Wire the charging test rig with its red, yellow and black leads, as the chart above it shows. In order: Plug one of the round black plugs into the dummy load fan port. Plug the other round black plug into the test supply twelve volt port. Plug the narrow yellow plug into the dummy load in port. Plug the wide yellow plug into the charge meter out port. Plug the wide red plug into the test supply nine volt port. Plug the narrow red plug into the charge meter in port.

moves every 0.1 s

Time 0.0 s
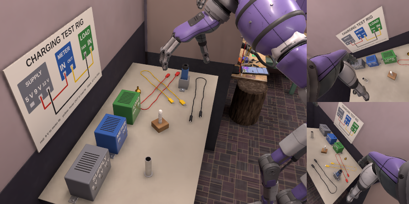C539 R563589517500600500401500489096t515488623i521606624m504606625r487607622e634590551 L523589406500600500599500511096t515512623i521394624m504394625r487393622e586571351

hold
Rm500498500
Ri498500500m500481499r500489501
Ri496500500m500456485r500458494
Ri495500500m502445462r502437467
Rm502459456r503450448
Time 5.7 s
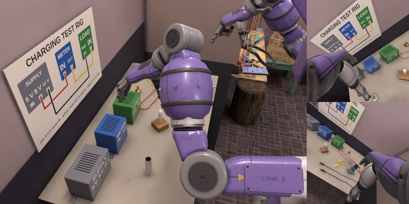C539 R573614484500600500404500528072t515488623i515605624m506544575r490540566e646620489 L494613397500600500596500472096t515512623i521394624m504394625r487393622e528614334

hold
L500501499
L498504490
L494507479501499501500e497501474
R500500500 L490511465501497500500e497498455
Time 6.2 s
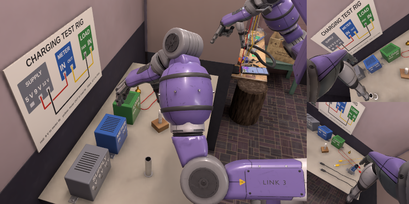C539 R573615484500600500404500528072t515488623i515605624m506544575r490540566e646620489 L493615392499600500596501473096t515512623i521394624m504394625r487393622e527615329

L488514454500496500500e499494444
L487516451500496500500e504493439
L487516451500496499500e508490441
L487515449500496499500e513496445
L487515450500496500500e516503454
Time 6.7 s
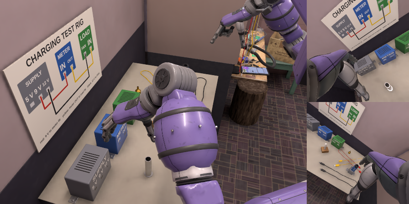C539 R573614484500600500404500528072t515488623i515605624m506544575r490540566e646620489 L487623366500600500598500480096t515512623i521394624m504394625r487393622e531612298

L486516451500496500500
L486517450500496500500
L487515451501496500500
L488514454500497500500
L491510467500497500500
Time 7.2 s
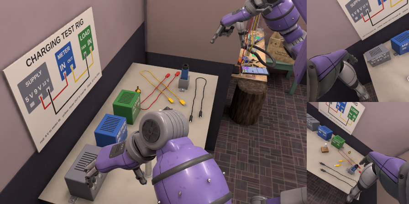C539 R573614483500600500404500528072t515488623i515605624m506544575r490540566e646620489 L480631340499600500599501487096t515512623i521394624m504394625r487393622e541614278

L494507478
L497504489
hold
hold
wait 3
R499501500
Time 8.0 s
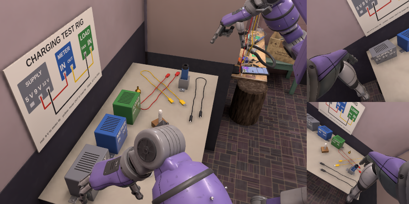C539 R573614484500600500404500528072t515488623i515605624m506544575r490540566e646620489 L478633334499600501599501488096t515512623i521394624m504394625r487393622e544615275

R497502499
R494503498499500500500e496501501
R490504496e493502501
R487505495498500501500e491501501
R484506494498501501500e491501502
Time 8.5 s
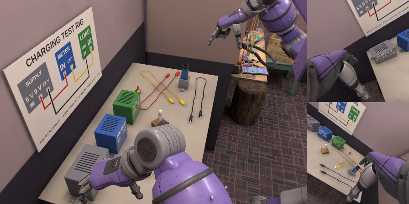C539 R569616482500600498404500528072t515488623i515606624m506544575r490540566e644620489 L478633334499600501599501488096t515512623i521394624m504394625r487393622e544615275

R481508493498501501500e488501502
R478508492498500501500e487500502
R477510491498500500500e485499502
R477510489499501500500e485499502
R476510488499501501500e485498502
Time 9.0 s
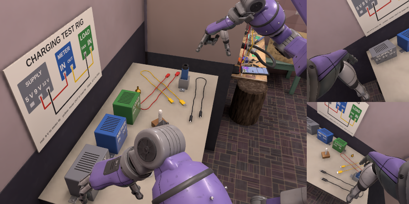C539 R558621477500600495404501530072t515488623i515606624m506544575r490540566e637619491 L478633334499600500599501488096t515512623i521394624m504394625r487393622e544615275

R476510488
R477511488500501500500e484496502
R477512488e486494502
R479512488e487493501
R482511490501501500500e488493501
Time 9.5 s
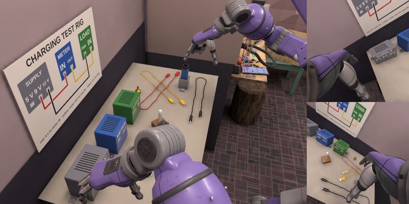C539 R545627470500600495405502531072t515488623i515606624m506544575r490540566e628616492 L478633334499600500599501488096t515512623i521394624m504394625r487393622e544615275

R484511491e490492501
R485510492502501501500e491492501
R487509494502501501500e493491501
R490508495502501500500e493491501
R493507497e496493501
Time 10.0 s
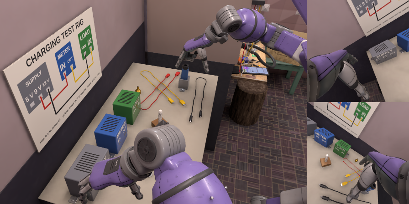C539 R538632466500600498405501533072t515488623i515606624m506544575r490540566e623612492 L478633334499600500599501488096t515512623i521394624m504394625r487393622e544615275

R494506498501501500500e497495501
R496504499e497496500
R497503499e499498500
R499501499501500501500
hold
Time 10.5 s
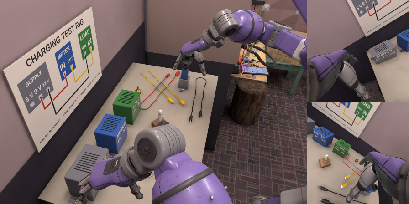C539 R536634466500600500406500534072t515488623i515606624m506544575r490540566e622610492 L478633334499600501599501488096t515512623i521394624m504394625r487393622e544615275

R500500500500500500500
hold
hold
R503506499500499500500t500506501i500495501
R507515497t500511501i500489501
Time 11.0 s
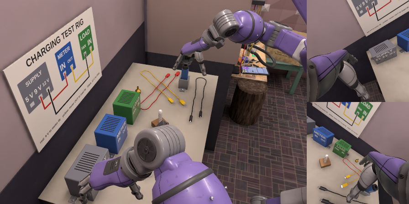C539 R536635466500600500406500533070t515489623i515604624m506544575r490540566e623610492 L478633334499600501599501488096t515512623i521394624m504394625r487393622e544615275

R511526494500498500500t500512501i500488501
R516537491500496500500t500511499i500487495
R519543490500495500500t500510494i500487487
R519544490500496500500t500512485i500487483
R518542491499496500500t501511484i501490488
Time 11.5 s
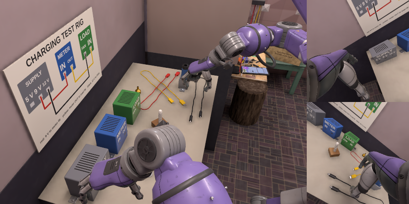C539 R545655461500600500404500527038t515509618i516580613m506544575r490540566e634611493 L478633334499600501599501488096t515512623i521394624m504394625r487393622e544615275

R517540491499496500500t501509488i501490495
R514532493500497500500t501511495i501490499
R510522495500498500500t501510498i502489500
R506513497t501511500i501495500
Ri501496500
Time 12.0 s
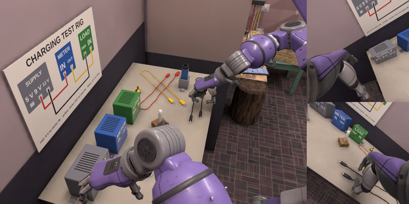C539 R551670458500600500402500522014t517525607i518565608m506544575r490540566e639611492 L478633334499600501599501488096t515512623i521394624m504394625r487393622e544615275

Rt500502500i500499499
Rt500498498i501493497m500500498r500500499
Rt500497499i500499500m500500499r500500501
Rt500501500r500500501
Rt500507499i500496499m500500499r500500499
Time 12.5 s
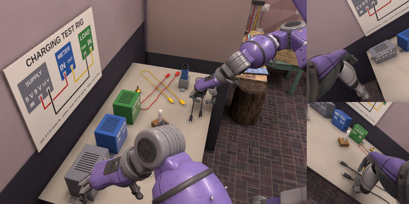C539 R551670458500600500403500522011t517527606i518563607m506544573r490540566e639611492 L478633334499600501599501488096t515512623i521394624m504394625r487393622e544615275

Rt500501500i499501500m500500501r500500499
Rt500502499i500499499
Rt500499501i499503501r500500501
hold
R500504500
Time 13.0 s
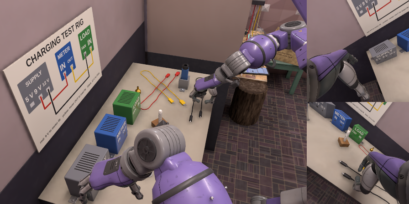C539 R551670458500600500403500522008t517530606i518563607m506544574r490540566e639611492 L478633334499600501599501488096t515512623i521394624m504394625r487393622e544615275

R500510500
R500518500
R499524500
R500523500
R500515500
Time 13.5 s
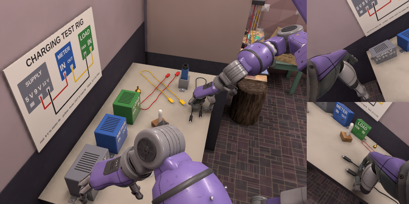C539 R551680458500600500403500522009t517530606i518563608m506544574r490540566e638615492 L478633334499600501599501488096t515512623i521394624m504394625r487393622e544615275

R500509499
R500506500
R500504500
hold
hold
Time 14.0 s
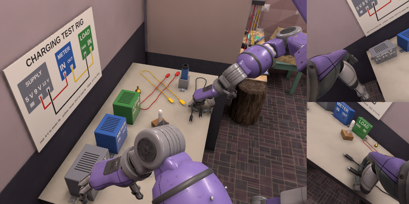C539 R551682458500600500403500522009t517530606i518563608m506544574r490540566e638616491 L478633334499600501599501488096t515512623i521394624m504394625r487393622e544615275

hold
hold
R500501500
hold
hold
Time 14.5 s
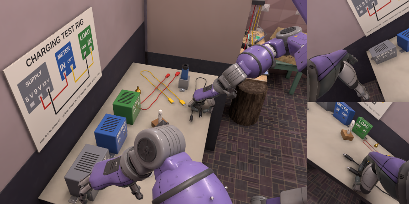C539 R551682458500600500403500522008t517530606i518563607m506544574r490540566e638616491 L478633334499600501599501488096t515512623i521394624m504394625r487393622e544615275

Rt500502500i500498500
Rt500505500i500496500
Ri500496500
Ri500496501
Rt500502500i500495500
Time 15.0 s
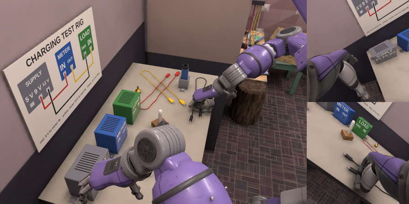C539 R551682458500600500403500522002t517535606i518560608m506544574r490540566e638616491 L478633334499600501599501488096t515512623i521394624m504394625r487393622e544615275

hold
Rt500502500i501495500
Rt500502500i500495500
Rt500502500
Rt500500499i500498499
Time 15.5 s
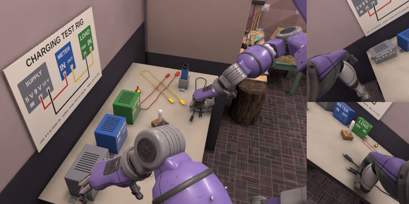C539 R551682458500600500403500522000t517537607i519555608m506544574r490540566e638616491 L478633334499600501599501488096t515512623i521394624m504394625r487393622e544615275

Rt501503497i501495497m500500498r500500498
Rt501506496i501493496m500500497r500500497
Rt501507497m500500497
Ri501494497m500500497r500500497
Rm500500497r500500497
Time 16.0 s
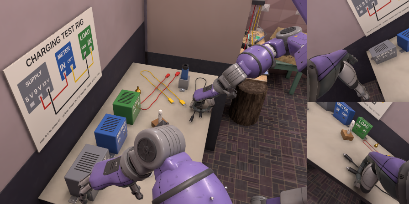C539 R551682458500600500403500522000t518538606i519554607m506544570r490540562e638616491 L478633334499600501599501488096t515512623i521394624m504394625r487393622e544615275

Rm500500497
Rm500500497r500500497
R500500500m500500497
R500494500
R500487501m500500497r500501498
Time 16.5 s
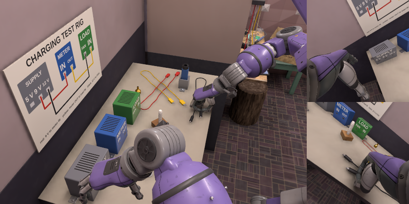C539 R551681458500600500403500522000t518538606i519554607m506544566r490540559e638616491 L478633334499600501599501488096t515512623i521394624m504394625r487393622e544615275

R500478510500505499500
R500472521499511498500
R500470529499515496500i501494497m500501499r500501498
R500469535499518496500
R498469536498518496500
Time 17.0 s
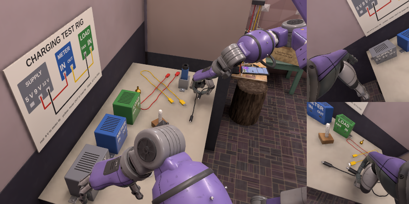C539 R551666471505600497411506545000t518538606i519554607m506545563r490542556e640609492 L478633334499600501599501488096t515512623i521394624m504394625r487393622e544615275

R497469538498518495500
R495468539498519495500
R493469538498519496500
R490468540497519496500
R487468541497518496500
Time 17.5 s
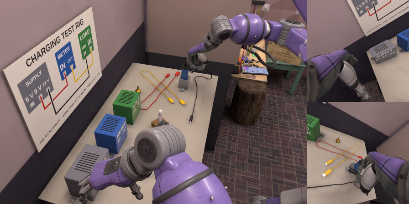C539 R547648492511599489433516572000t518538606i519553607m506545563r490542556e634609493 L478633334499600501599501488096t515512623i521394624m504394625r487393622e544615275

R483473541497518496500
R478481541497518497500
R469488541496518497500
R462496537497518497500e442499489
R455500528497517497500
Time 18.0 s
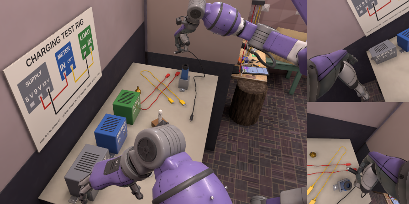C539 R532641513511596476462527588000t518538606i519553608m506545563r490542556e609612489 L478634334499600500599501488096t515512623i521394624m504394625r487393622e544615275

R451500517497516498500
R449501500497516498500
R451501484497517498500
R458501468497516499500
R468500458497515499500
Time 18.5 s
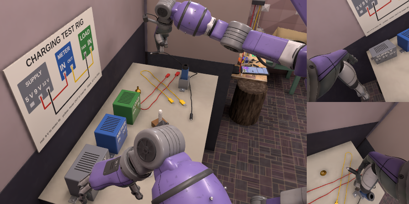C539 R508641504506593464490537593000t518538606i519553608m506545563r490542556e577604472 L478633334499600500599501488096t515512623i521394624m504394625r487393622e544615275

R479501452497515500500
R489501448496514500500
R497502446495513500500
R503502446495513500500e506514503
R508510448495513500500e512510510
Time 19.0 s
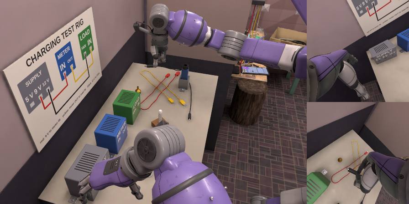C539 R504641476495590457513543589000t517538606i519553608m506545563r490542556e574610468 L478633334499600501599501488096t515512623i521394624m504394625r487393622e544615275

R512520452494512500500e516512512
R514530458493511500500e515517510
R514535462493510501500e517515511
R515538464494509501500e517511511
R516535467494508501500e516506511
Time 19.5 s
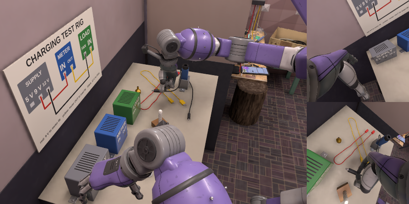C539 R511658454484585450529552580000t517538606i519553608m506545563r490542556e583617474 L478633334499600501599501488096t515512623i521394624m504394625r487393622e544615275

R513528474495507501500e512505508
R509519483497505500500
R504510492498502500500
hold
hold
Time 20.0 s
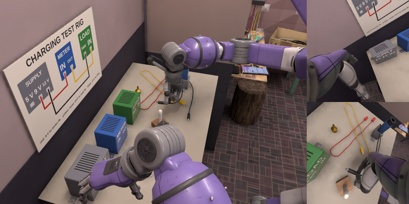C539 R515664448481583448534556576000t517538606i519553607m506545563r490542556e586620476 L478633334499600501599501488096t515512623i521394624m504394625r487393622e544615275

hold
hold
hold
hold
R494502498501501502500
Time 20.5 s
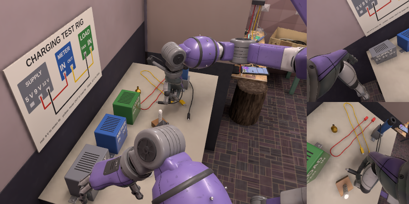C539 R514665448480583448534556576000t517538606i519553607m506545563r490542556e586620476 L478633334499600501599501488096t515512623i521394624m504394625r487393622e544615275

R487504496501501504500
R479507493502502507500
R474508492503503509500
R473508492504503509500
R475508493503503509500
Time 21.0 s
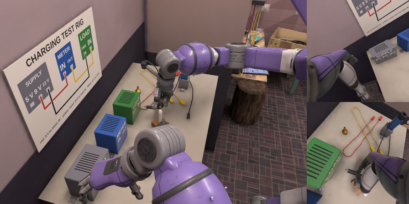C539 R502668444467582453529556577000t517538606i519553607m506545563r490542556e581622471 L478633334499600500599501488096t515512623i521394624m504394625r487393622e544615275

R482506495502503507500
R488503497502502504500
R494501498501501502500
hold
hold
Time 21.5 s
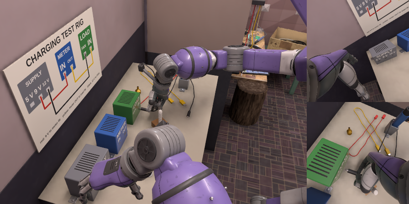C539 R497670443462581455528557577000t517538606i519553607m506545563r490542556e579623469 L478633334499600501599501488096t515512623i521394624m504394625r487393622e544615275

hold
hold
R499502497499500499500
R497505495499501498500
R497506494499502497500
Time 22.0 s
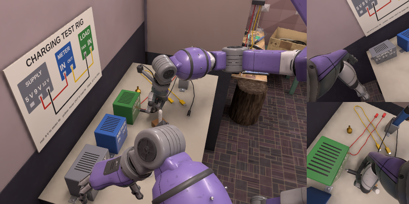C539 R496671441463581454530557577000t517538606i519553607m506545563r490542556e578623468 L478633334499600501599501488096t515512623i521394624m504394625r487393622e544615275

R497506494499502497500
R497506494498502497500
R497506494498501498500
R497505495499501498500
R497505495499501497500
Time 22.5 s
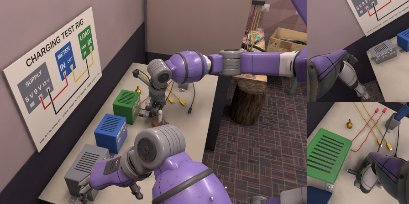C539 R495674438466581453535557574000t517538606i519553607m506545563r490542556e575624464 L478633334499600501599501488096t515512623i521394624m504394625r487393622e544615275

R496503497499501498500
R496501500
R496500501
R496500501
R496500501
